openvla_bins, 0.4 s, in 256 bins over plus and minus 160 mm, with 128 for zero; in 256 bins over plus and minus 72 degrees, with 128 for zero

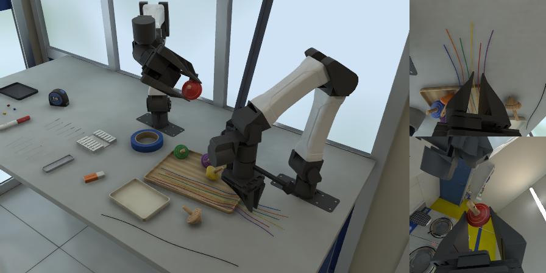R -31 -111 909, 55 51 -66, 55 -81 -17, 48. L 130 188 1025, -2 83 56, -73 37 -58, 17. Camera 750, 2 -84 -54

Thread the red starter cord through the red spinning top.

128 128 128 128 128 128 147 127 133 131 128 125 125 40
